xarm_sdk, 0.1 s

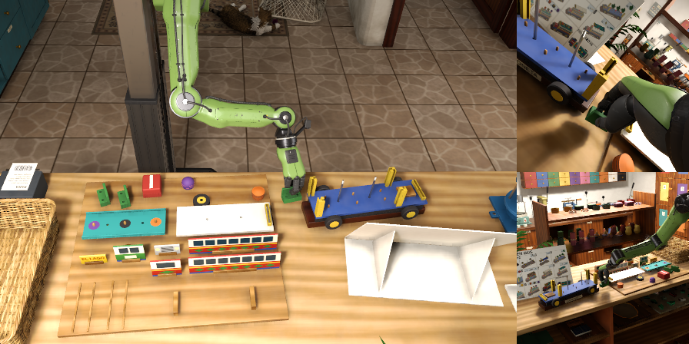R 396 -502 73, 0 -4 -100, 25 -97 4, 3, tips 15 37 124, 24 55 126, 6 55 126, -10 42 57. Base. Camera 208 -1506 1172, 5 70 -72, 100 -3 4
arm.set_servo_cartesian([396.4, -502.4, 73.2, 177.7, 0.6, 14.4])
arm.set_gripper_position(27)
arm.move_thumb(14.9, 37.0, 124.4)
arm.move_index(23.8, 54.9, 126.0)
arm.move_middle(5.5, 55.2, 125.7)
arm.move_ring(-10.2, 42.0, 56.7)
base.move(0.0, 0.0, 0.0)

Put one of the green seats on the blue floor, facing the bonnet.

arm.set_servo_cartesian([380.7, -522.5, 107.2, 171.9, 1.5, 18.8])
arm.set_gripper_position(0)
arm.move_thumb(16.9, 51.8, 119.4)
arm.move_index(22.0, 46.4, 122.9)
arm.move_middle(5.3, 48.2, 122.5)
arm.move_ring(-10.2, 42.1, 56.2)
base.move(0.2, 0.0, 0.0)
